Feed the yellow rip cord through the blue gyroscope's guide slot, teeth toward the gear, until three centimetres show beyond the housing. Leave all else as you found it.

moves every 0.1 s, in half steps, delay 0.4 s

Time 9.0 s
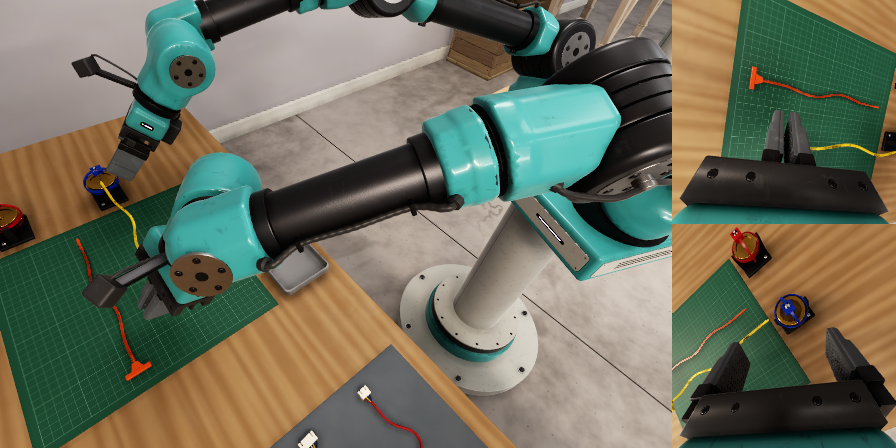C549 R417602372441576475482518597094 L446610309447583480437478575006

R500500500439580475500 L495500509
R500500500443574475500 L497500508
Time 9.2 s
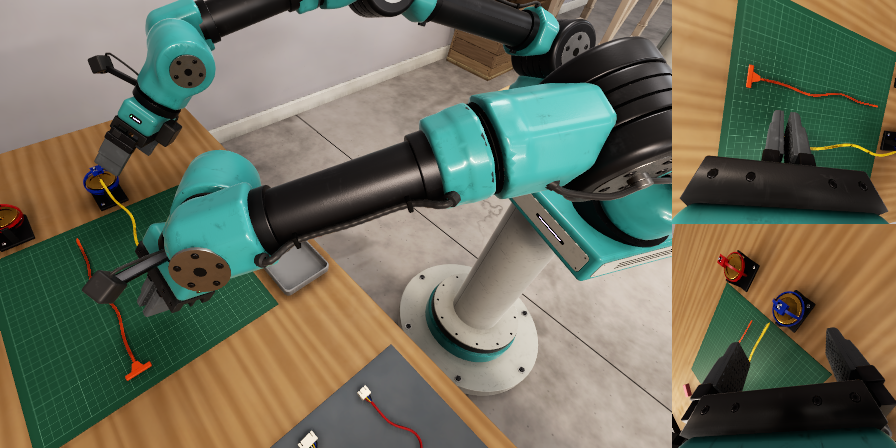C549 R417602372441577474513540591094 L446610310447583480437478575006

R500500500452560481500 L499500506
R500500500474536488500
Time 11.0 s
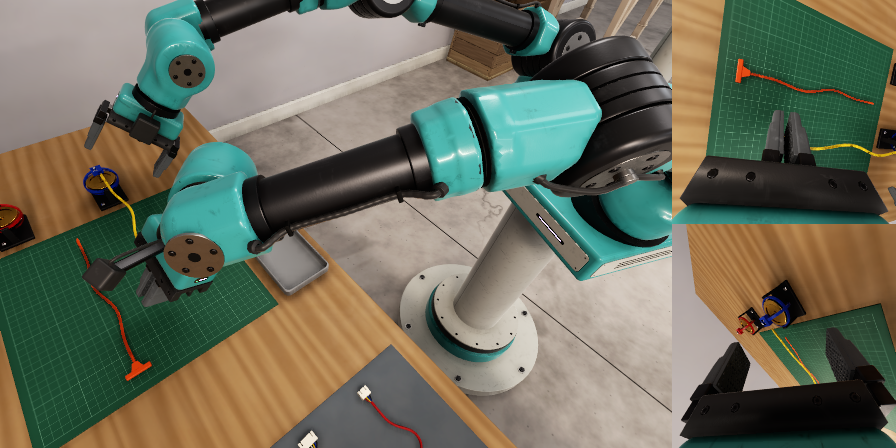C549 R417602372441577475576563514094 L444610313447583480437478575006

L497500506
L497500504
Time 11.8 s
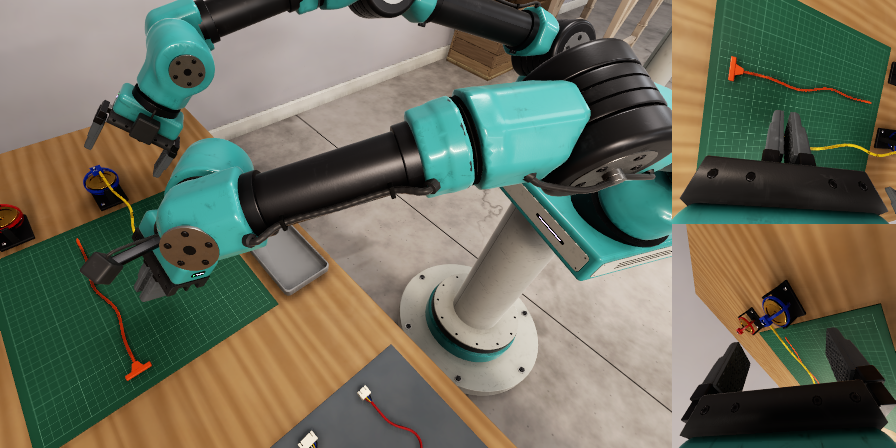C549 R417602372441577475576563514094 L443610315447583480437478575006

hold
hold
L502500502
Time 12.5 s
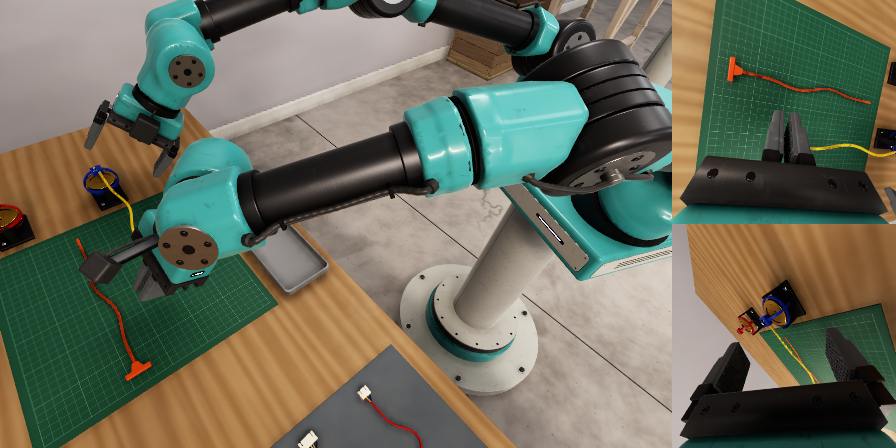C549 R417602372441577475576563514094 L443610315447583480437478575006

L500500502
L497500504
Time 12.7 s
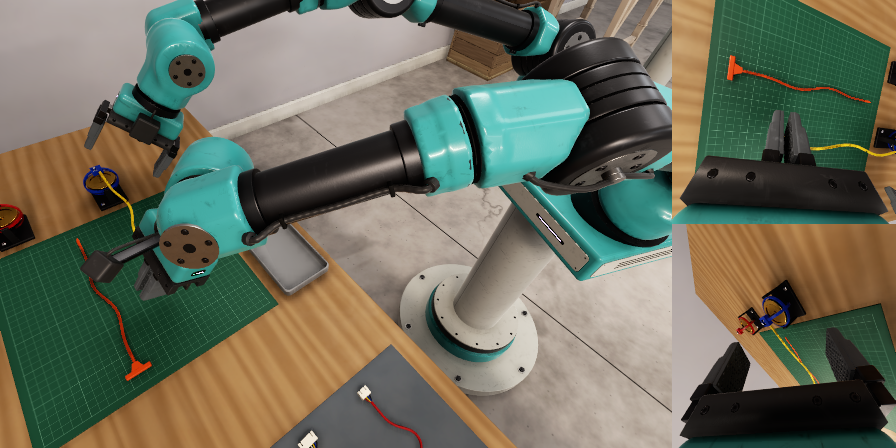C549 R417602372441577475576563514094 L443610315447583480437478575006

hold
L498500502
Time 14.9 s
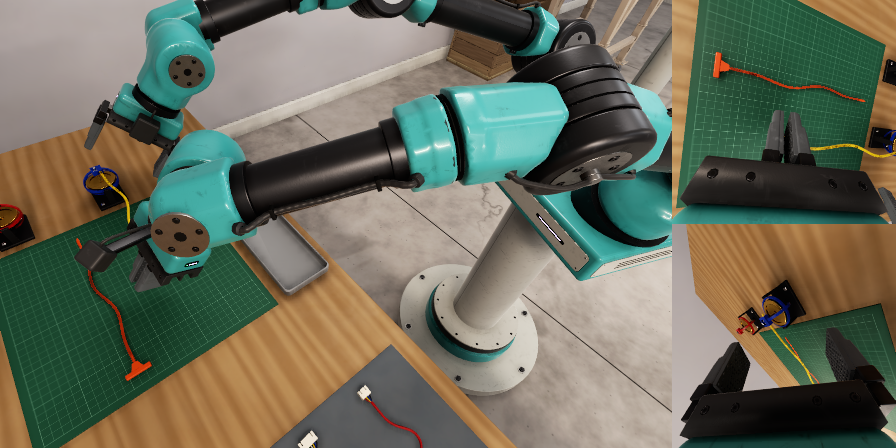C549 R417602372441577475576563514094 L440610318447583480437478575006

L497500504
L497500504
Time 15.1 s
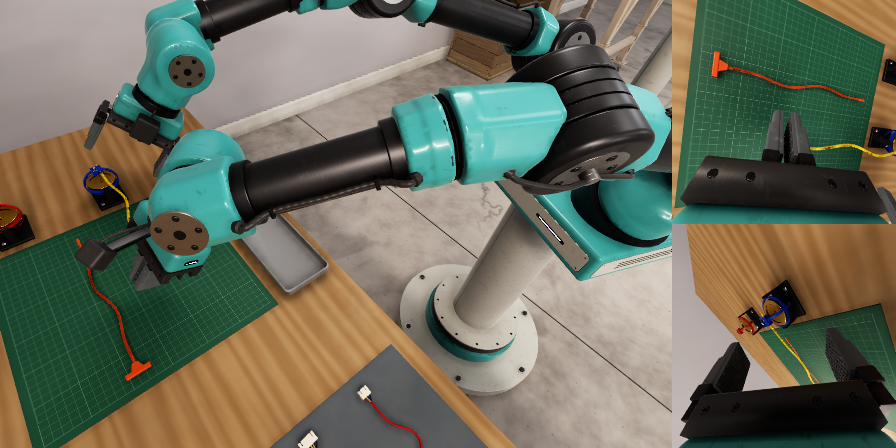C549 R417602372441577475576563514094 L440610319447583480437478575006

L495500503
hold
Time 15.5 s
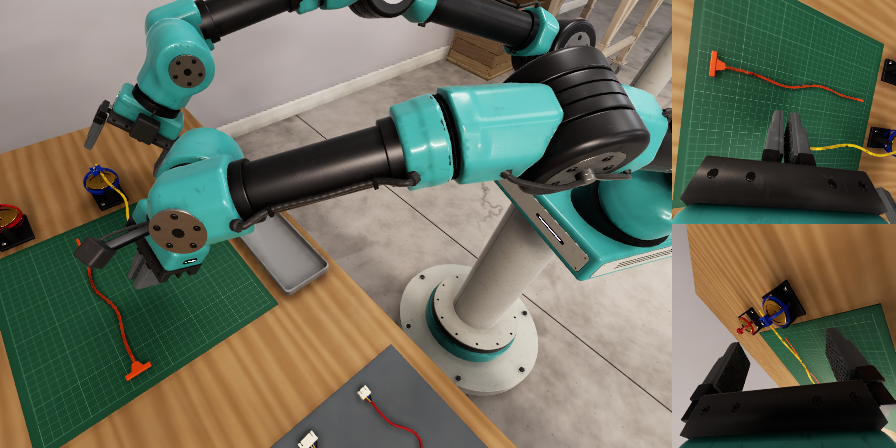C549 R417602372441577475576563514094 L439610319447583480437478575006

L495500503
L495500503
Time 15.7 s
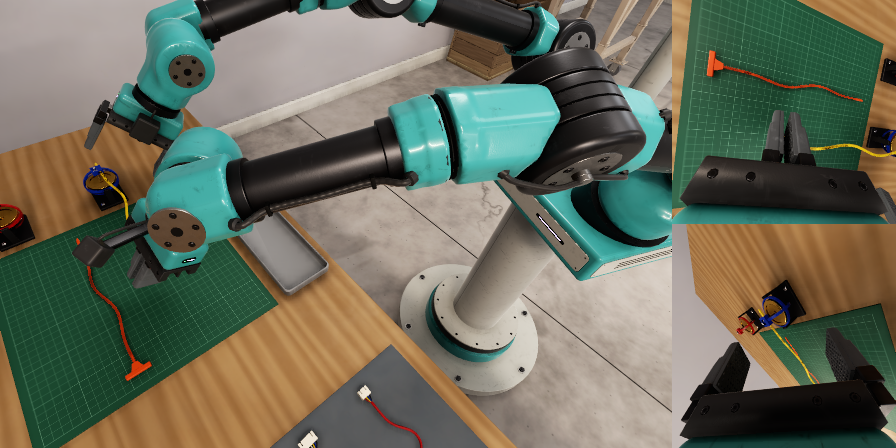C549 R417602372441577475576563514094 L439610320447583480437478575006

L495502505
L495504507
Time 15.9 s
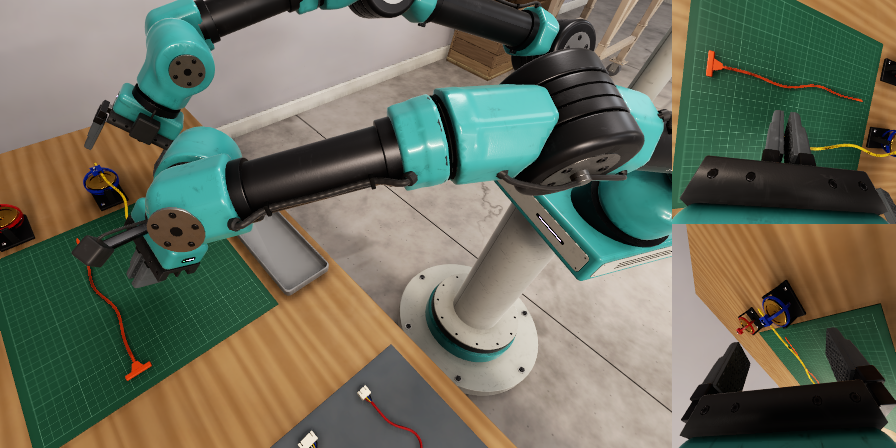C549 R417602372441577475576563514094 L439610320447583480437478575006

L495506507
L493508507
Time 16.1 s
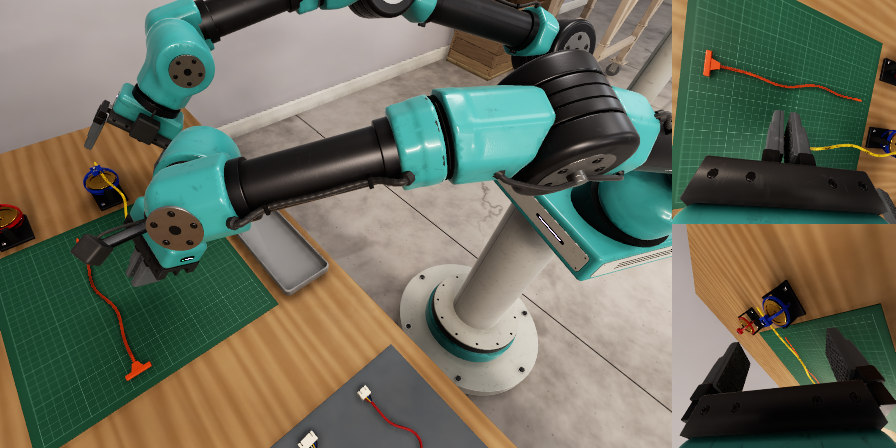C549 R417602372441577475576563514094 L438610320447583480437478575006

L493510509
L495512507
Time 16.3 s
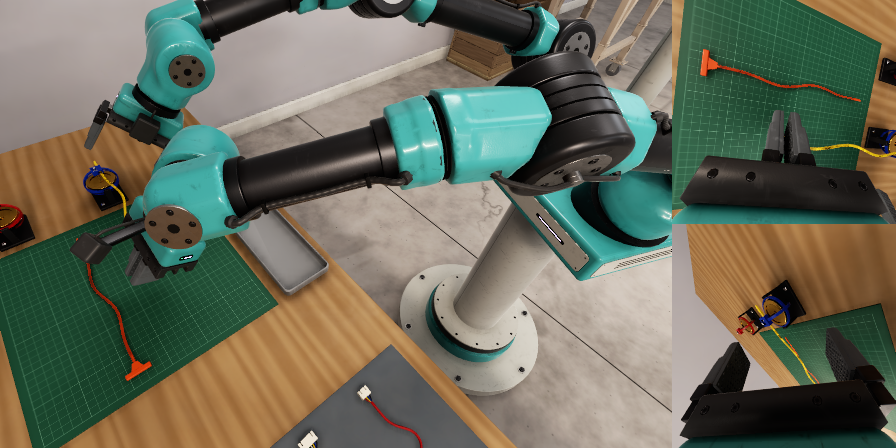C549 R417602372441577475576563514094 L438610321447583480437478575006

L495516507
L495520505502500502500
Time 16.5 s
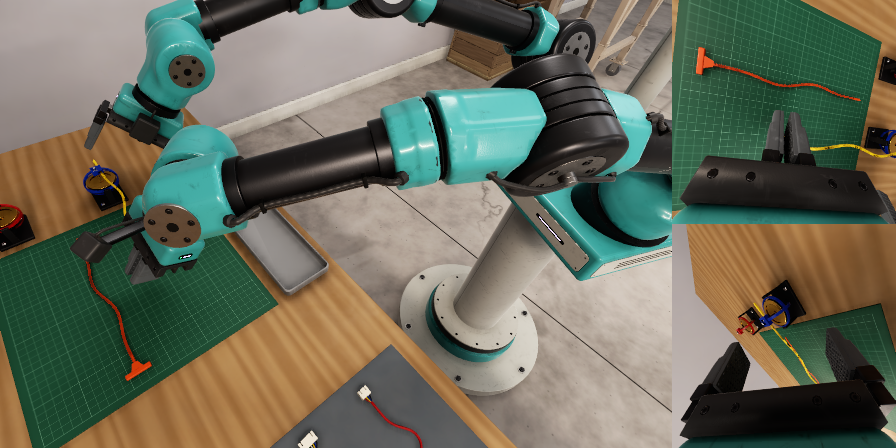C549 R417602372441577475576563514094 L437611322447583480437478575006

L495520505503500505500
L495518503503500505500
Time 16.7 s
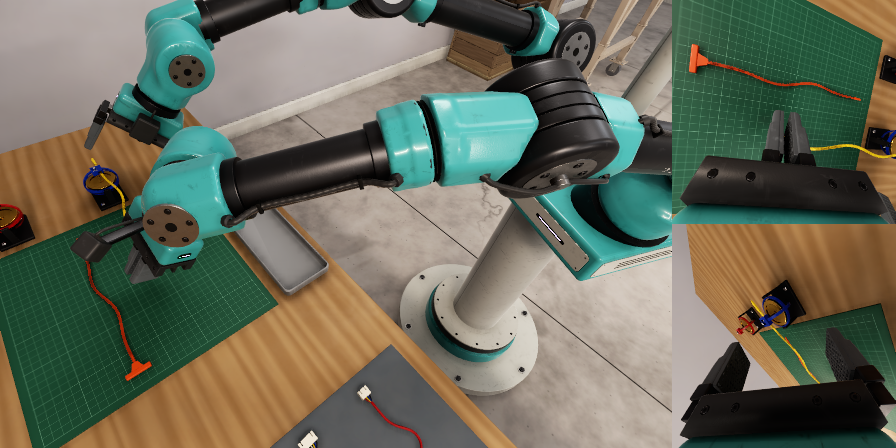C549 R417602372441577475576563514094 L436612323447583480437478575006

L497516504504500503500
L500512502504500503500
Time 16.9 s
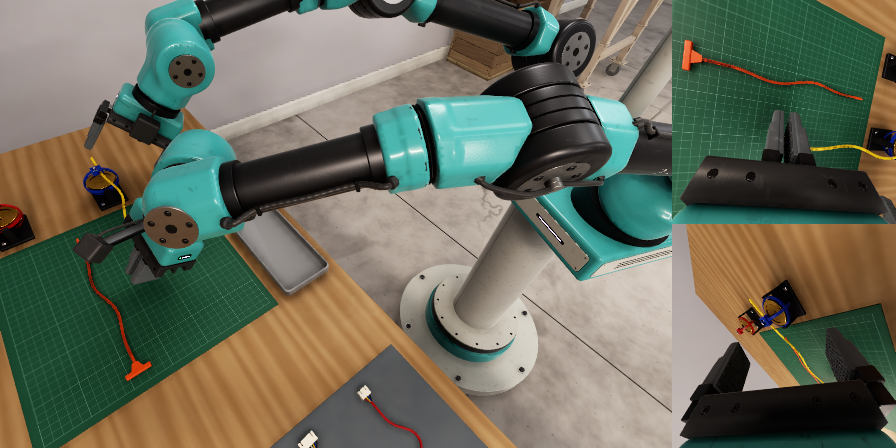C549 R417602372441577475576563514094 L436614324447582480437478575006

L498508502504500503500
hold
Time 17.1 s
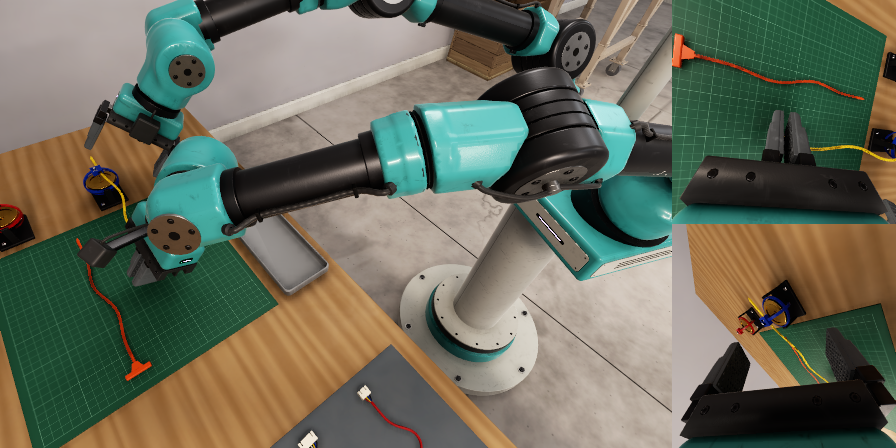C549 R417602372441577475576563514094 L435616324445582481438475574006

L500500500
hold
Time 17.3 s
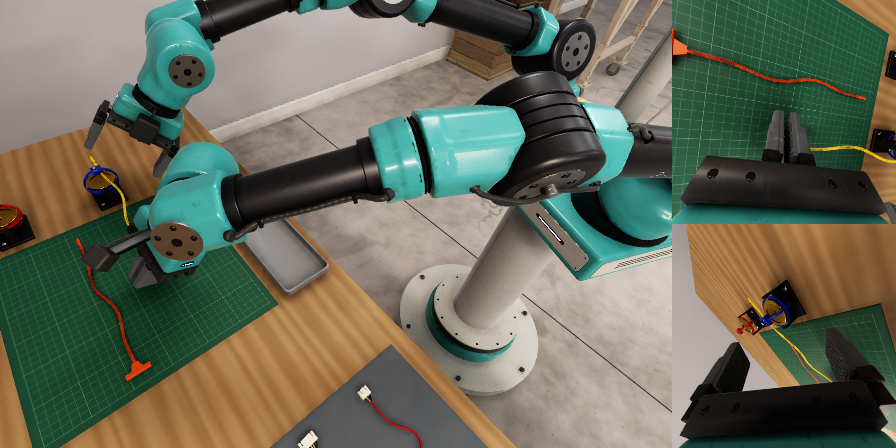C549 R417602372441577475576563514094 L435618324445581482438474574006

L500500500
hold
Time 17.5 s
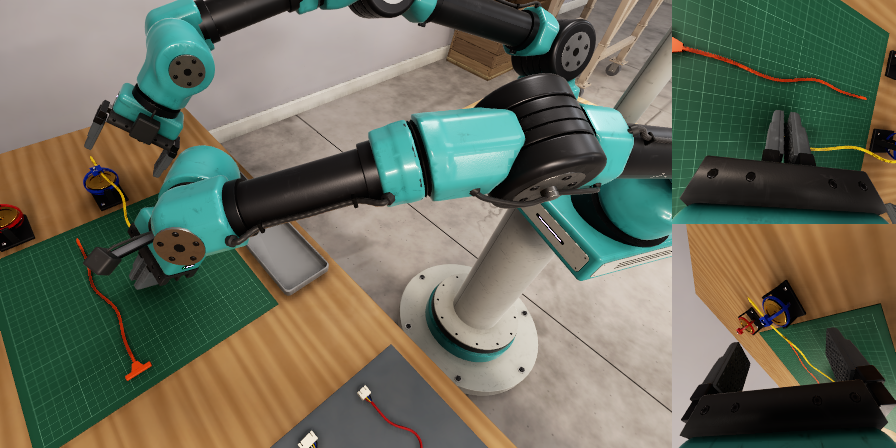C549 R417602372441577475576563514094 L435618324444581483438473574006

hold
L500500500500500500510
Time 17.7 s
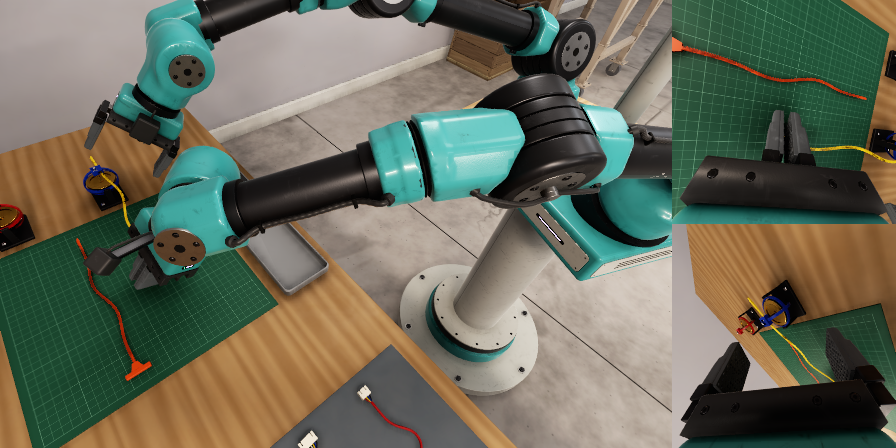C549 R417602372441577475576563514094 L435618324444581483438473574006

L500500500500500500509
hold
hold
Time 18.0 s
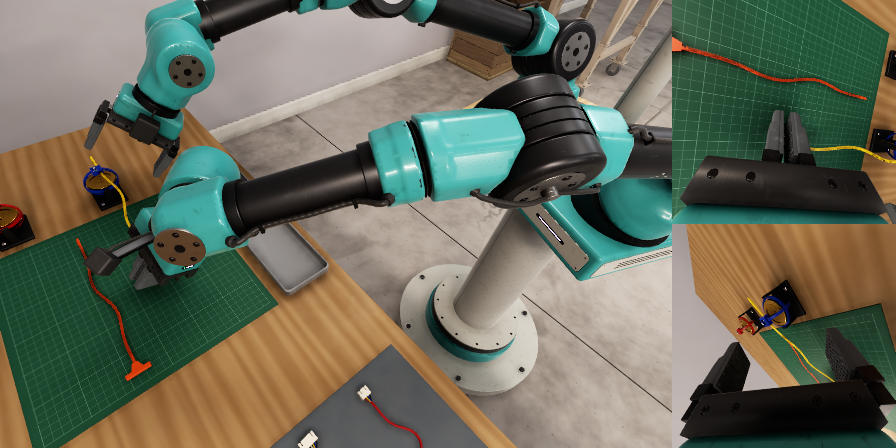C549 R417602372441577475576563514094 L435618324444581483438473574006

R502498502 L500494500500500500508
R505494505 L500486500
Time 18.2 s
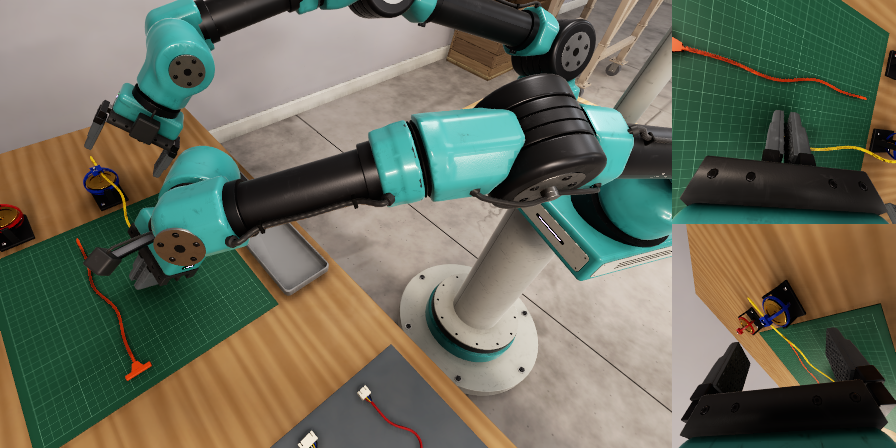C549 R417602372441577475576563514094 L435618324444581483438473574015

R509486507 L502470502500500500530
R514480512 L505454505
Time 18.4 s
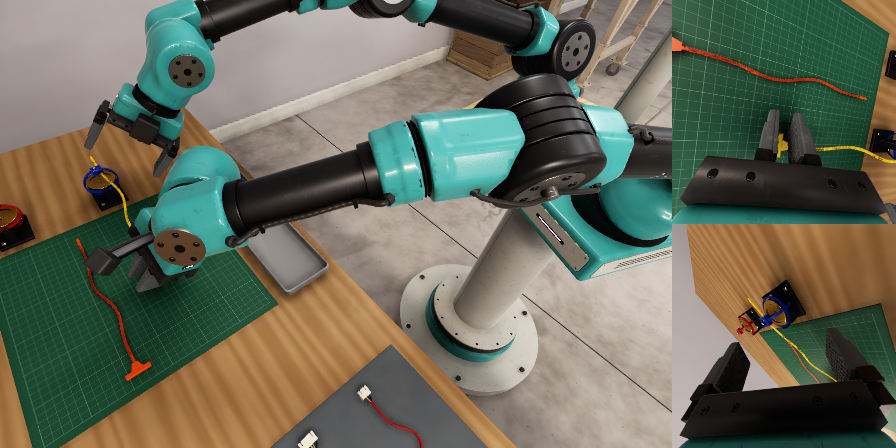C549 R417602372441577475576563514094 L435618324444581483438473574015

R520472517 L515440510500500500537
R523470520 L525438520
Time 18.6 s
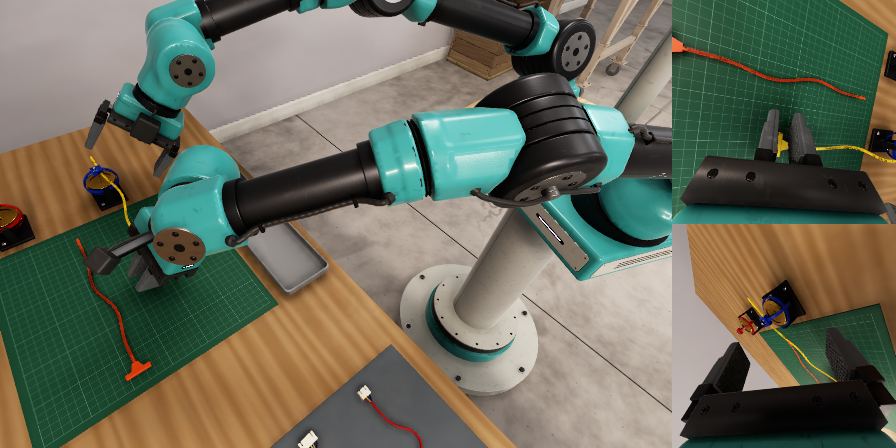C549 R417601373441577475576563514094 L435617324444581483438473574023

R523470520 L531438525500500500538
R522472517 L531442525
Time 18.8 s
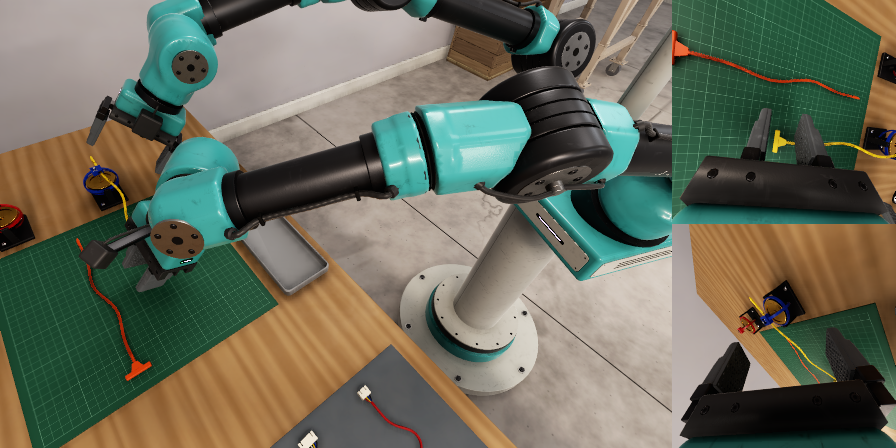C549 R419599374441577475576563514094 L436612325444581483438473574041

R518476515 L523456520500500500526
R513484510 L516470513
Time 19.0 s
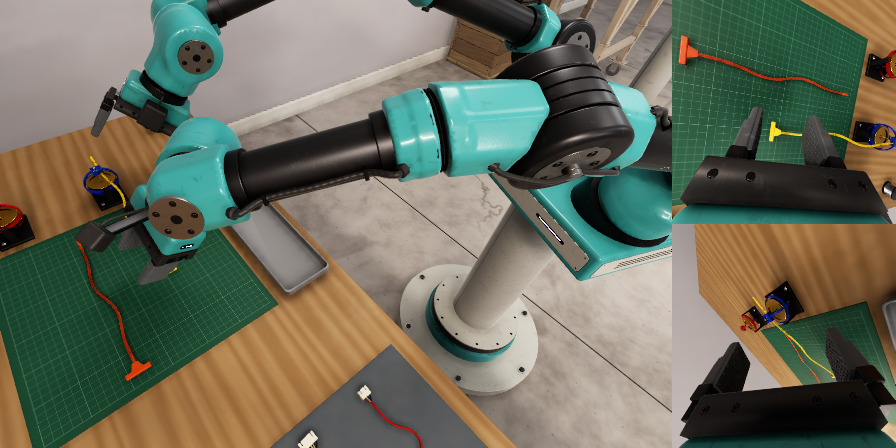C549 R421596376441577475576563514094 L438605327444581483438473574059

R505492505 L509486507500500498500
hold
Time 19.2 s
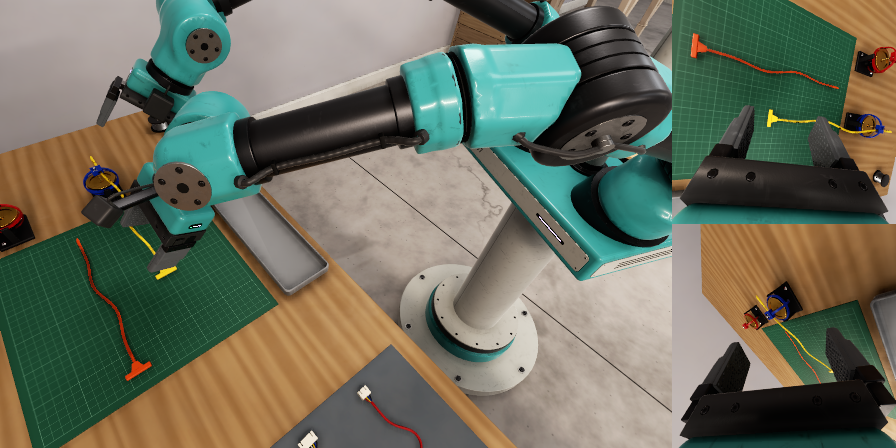C549 R423593378441577475576563514094 L441599330444581483438473574077

L500500502
hold
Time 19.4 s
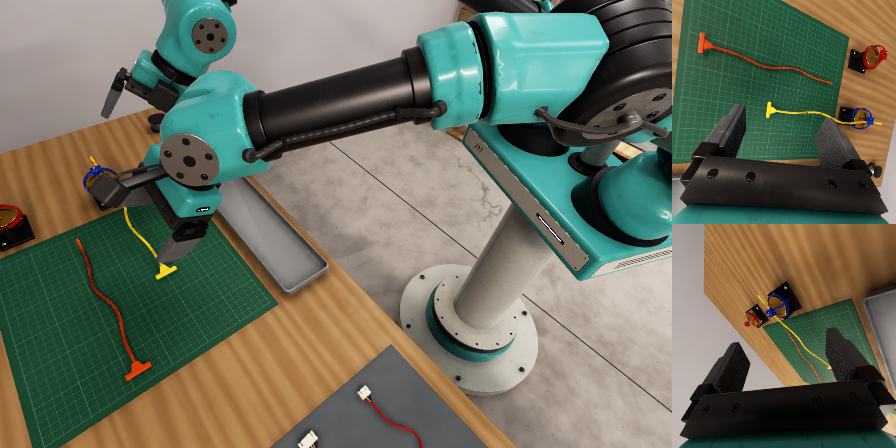C549 R425591379441577475576563514094 L443596331444581483438473574094

hold
hold
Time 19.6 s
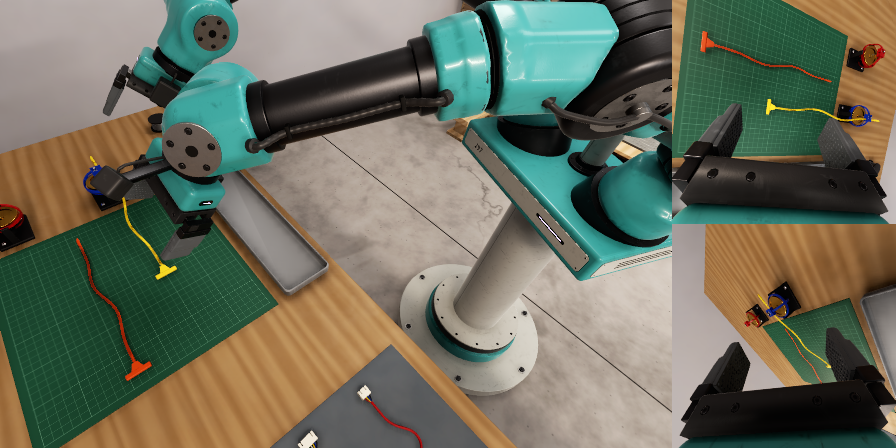C549 R425590379441577475576563514094 L444595331444581483438473574094

hold
hold
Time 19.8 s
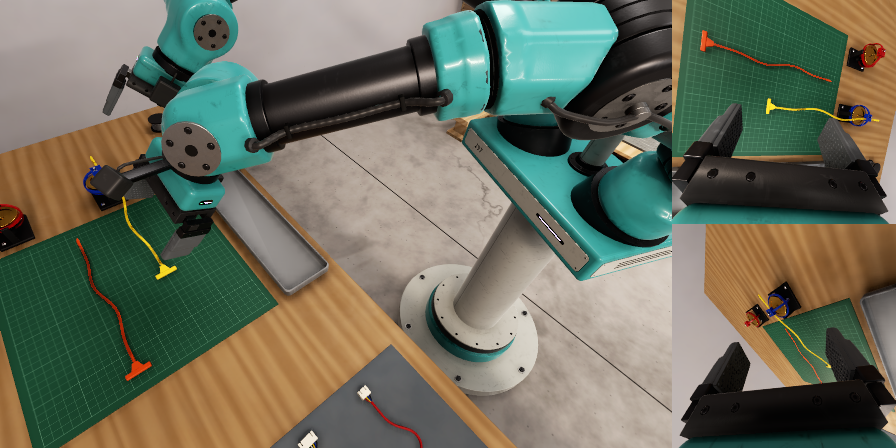C549 R425590379441577475576563514094 L444595331444581483438473574094

hold
hold
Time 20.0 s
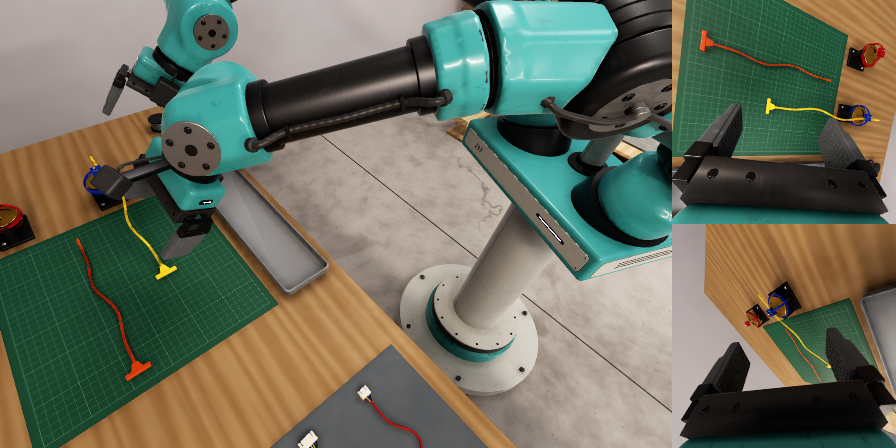C549 R425590379441577475576563514094 L444595332444581483438473574094

hold
hold
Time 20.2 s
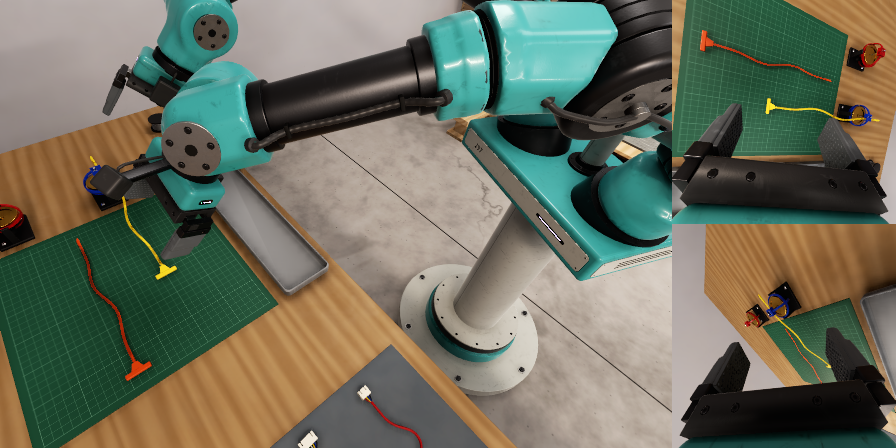C549 R425590379441577475576563514094 L444595331444581483438473574094

hold
hold
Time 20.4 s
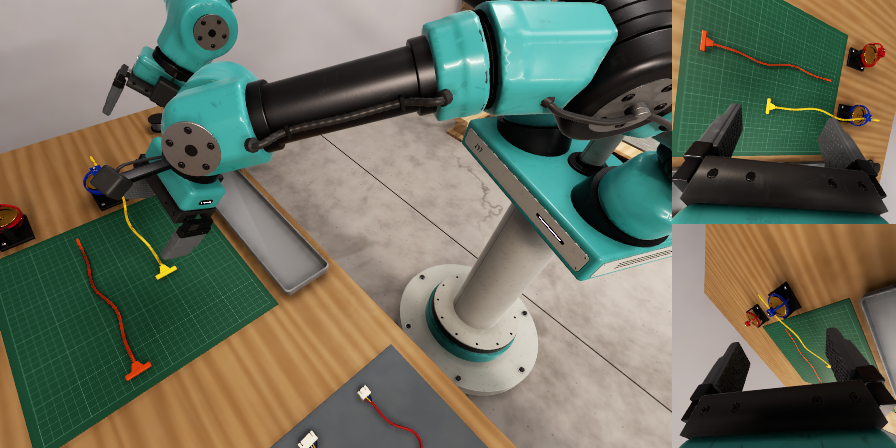C549 R425590379441577475576563514094 L444595331444581483438473574094

done
